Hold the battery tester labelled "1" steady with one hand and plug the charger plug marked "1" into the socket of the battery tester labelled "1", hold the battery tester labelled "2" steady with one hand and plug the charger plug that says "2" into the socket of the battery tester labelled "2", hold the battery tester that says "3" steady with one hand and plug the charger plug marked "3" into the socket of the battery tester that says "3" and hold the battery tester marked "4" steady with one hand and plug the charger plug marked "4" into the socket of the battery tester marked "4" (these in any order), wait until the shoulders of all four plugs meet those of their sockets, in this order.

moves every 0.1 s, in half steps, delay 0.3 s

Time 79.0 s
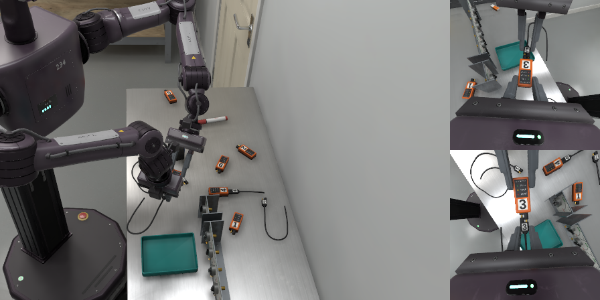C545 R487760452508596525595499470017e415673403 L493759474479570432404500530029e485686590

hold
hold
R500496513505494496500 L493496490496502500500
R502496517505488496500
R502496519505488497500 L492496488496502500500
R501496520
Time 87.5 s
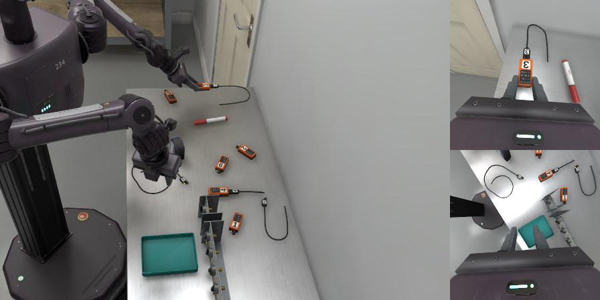C545 R485736448509596526596499471034e408661403 L505784612570570516522500402029e397691625

L494522496e537498507
L497514499
L497508499
L497504499
hold
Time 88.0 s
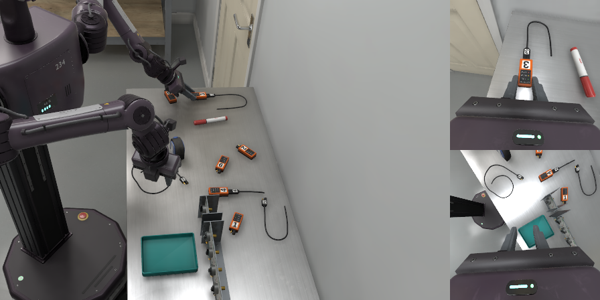C545 R485736448509596526596499471034e408661403 L502795612570570516521500402029e409689628

hold
L497498499
L497498499500500500519
hold
hold
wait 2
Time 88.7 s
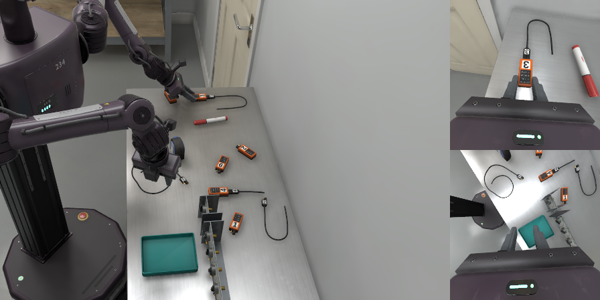C545 R485736448509596526596499471034e408661403 L502797612570570515521500402029e410690628

hold
hold
L488488497
L475476494e488472497
L463462491e492452493
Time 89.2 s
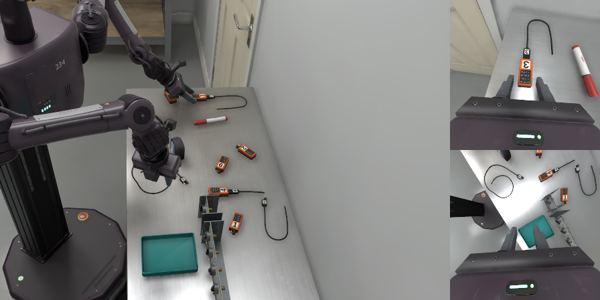C545 R485736448509596526596499471034e408661403 L502797612570570515521500402048e410690628

L453454490e497434488
L459452480501504502500e506430486
L476454469503510507500e515432484
L505458451504516513500e537438484
L531462432506520517500e544458490
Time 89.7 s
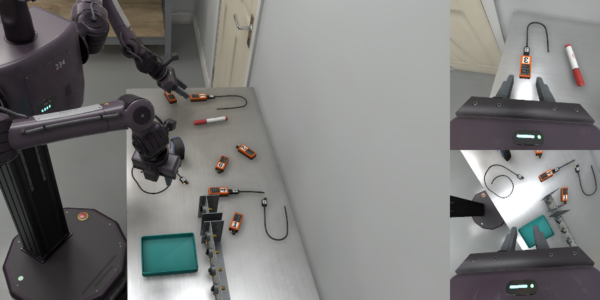C545 R485736448509596526596499471034e408661403 L494788610570570515521500402048e408679626

L548470424506524517500
L556476424506524517500
L560480427506524517500
L562484430505524515500
L564488431505526515500e580554508
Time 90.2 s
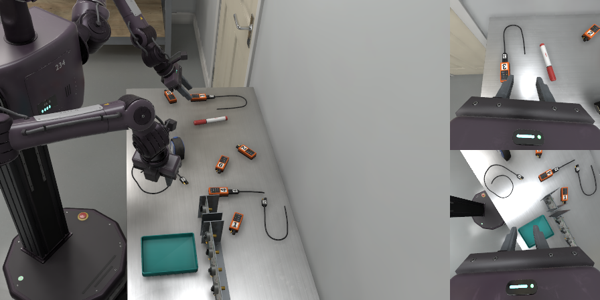C545 R485736448509596526596499471034e408661403 L502778591560579506500507400048e419667623

L565492428503526516500
L568494429503526516500
L566498430502526514500
L566500430502526513500
L567502432502526513500
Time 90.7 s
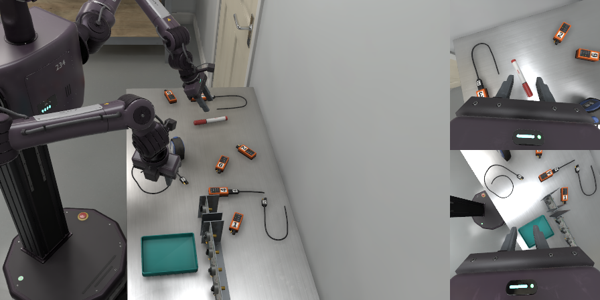C545 R485736448509596526596499471034e408661403 L519775574549587497477510403048e436677625

L565508433502526513500
L565512433502528513500
L566520435499528512500
L563528438498528510500e574550429
L550536451500524509500e561536433
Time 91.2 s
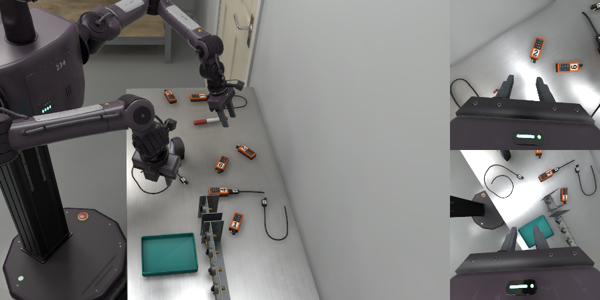C545 R485736448509596526596499471034e408661403 L540778553534593487450506414048e465698614

L533538466498518505500
L514526482499510503500
hold
hold
L496498502
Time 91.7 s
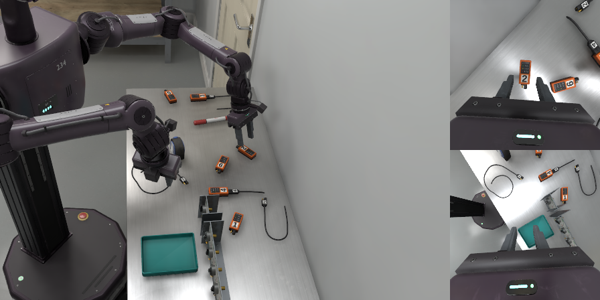C545 R485736447509596526596499471034e408661403 L552787542523595480434500425048e477707601

hold
L502514499500498500500
L505530496500496500500
L506538495
L505534493
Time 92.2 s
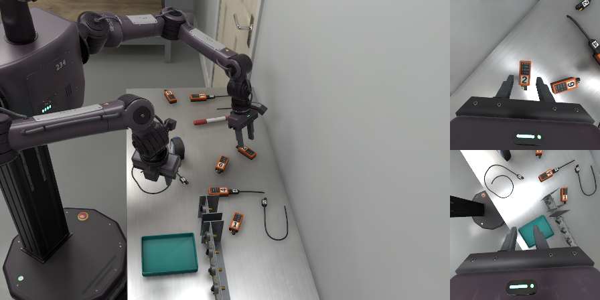C545 R485736448509596526596499471034e408661403 L553787542523595480434500425048e478707600

L504526494
L502520495
L501510497
L497502499
hold
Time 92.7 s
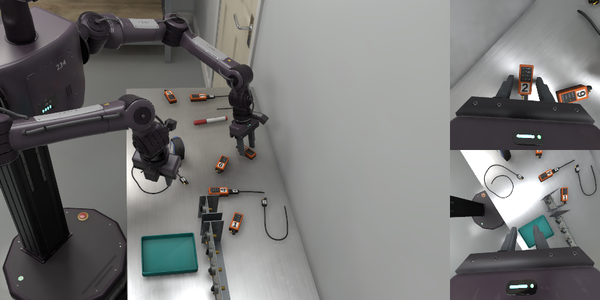C545 R485736448509596526596499471034e408661403 L555797540523595480435500424048e480711596

L496498500500500500460
L497498499500500500460
L497498499500500500460
L497496499499500498460
L497496499499500498470
hold
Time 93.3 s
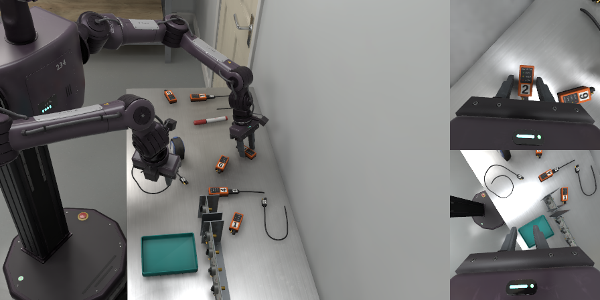C545 R485736448509596526596499471034e408661403 L555798540523595480435500424044e480712595

L497492499
L497482499
L497470499
L496456502
L496444502
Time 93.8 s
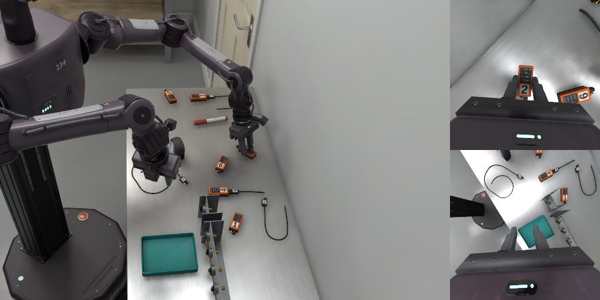C545 R485736448509596526596499471034e408661403 L555797540524595480435500424029e480712596

L497440499
L496440497
L497440499
L497448499
L496472500
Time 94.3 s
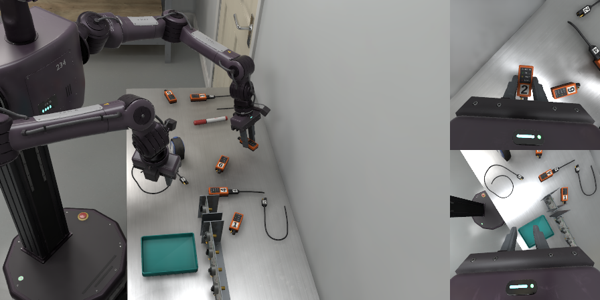C545 R485736448509596526596499471034e408661403 L555785540524595479435500424029e479708598

hold
L497498499
hold
hold
hold
L496498497
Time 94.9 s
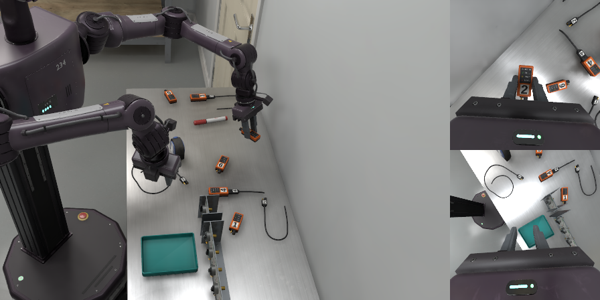C545 R485736448509596526596499471034e408661403 L555776540524595480435500424029e479705598

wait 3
B500500502
B501498510
B502495523
B503493537
B504491548
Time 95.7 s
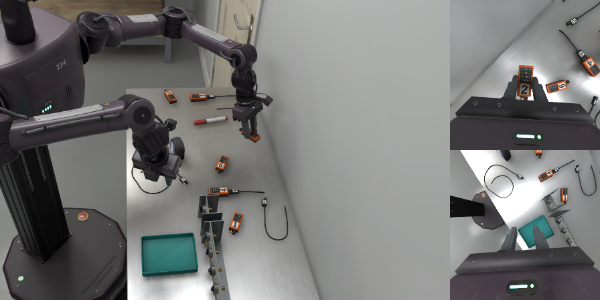C545 R485736448509596526596499471034e408661403 L555776540524595480435500424029e479705598

B504489557
B505488566
B506487571
B506486573
B506486573
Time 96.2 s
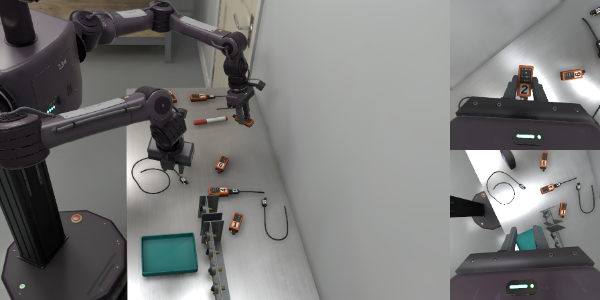C545 R494736460505596528599499486034e424661404 L549776562527595483447500415029e465705608

B506487570
B505488564
B505490556
B504492547
B503493535
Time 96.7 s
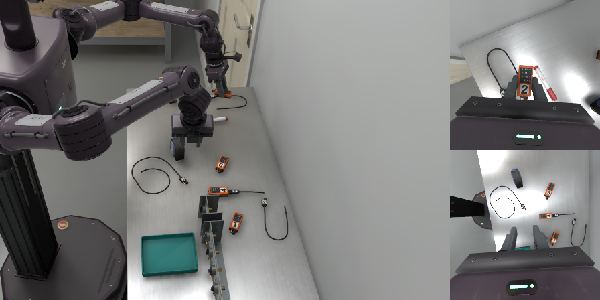C545 R504736488497596528599499516034e456661415 L526776602530595492475500403029e430705622

B501495522
B500498510
B500499508
B499497518
L498498500 B499493533
